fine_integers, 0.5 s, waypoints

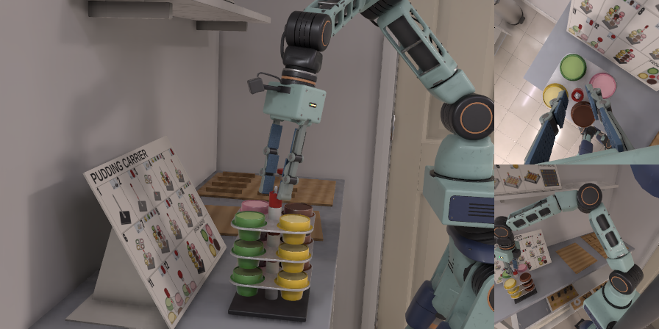R 445 401 230, 15 15 -98, 72 -70 1, 38. Base. Camera 368 1407 474, 13 -97 -20, -99 -14 3
44519,40125,22996,-28086,-11893,-3009,3792,0,0,0

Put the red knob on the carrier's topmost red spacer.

44675,37855,27485,-28262,-11327,-3103,3796,4,5,0
